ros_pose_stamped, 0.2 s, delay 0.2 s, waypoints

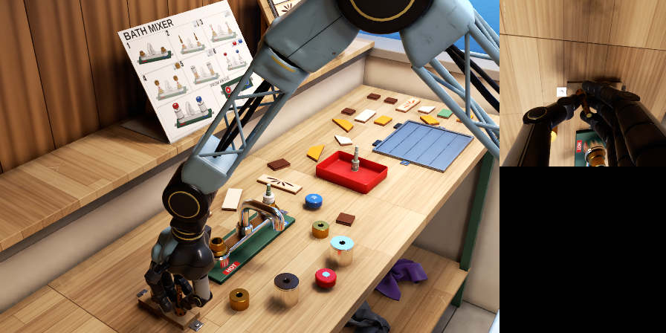R 716 210 57, 20 -1 -98, 98 -1 20, 7, tips 0 -15 175, 30 7 176, 0 16 179, -30 6 176. Camera 111 793 820, 52 -70 -49, -81 -59 -2
pose: {position: {x: 0.7163, y: 0.2104, z: 0.0569}, orientation: {x: 0.708, y: 0.699, z: 0.070, w: 0.073}}
gripper: {position: 0.0070}
thumb: {thumb_x: 0.0000, thumb_y: -0.0145, thumb_z: 0.1753}
index: {index_x: 0.0303, index_y: 0.0066, index_z: 0.1764}
middle: {middle_x: 0.0000, middle_y: 0.0158, middle_z: 0.1794}
ring: {ring_x: -0.0303, ring_y: 0.0062, ring_z: 0.1763}

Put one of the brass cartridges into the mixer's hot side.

pose: {position: {x: 0.7162, y: 0.2103, z: 0.0917}, orientation: {x: 0.709, y: 0.698, z: 0.070, w: 0.071}}
gripper: {position: 0.0000}
thumb: {thumb_x: 0.0000, thumb_y: -0.0070, thumb_z: 0.1721}
index: {index_x: 0.0303, index_y: 0.0068, index_z: 0.1763}
middle: {middle_x: 0.0000, middle_y: 0.0055, middle_z: 0.1761}
ring: {ring_x: -0.0303, ring_y: 0.0066, ring_z: 0.1763}
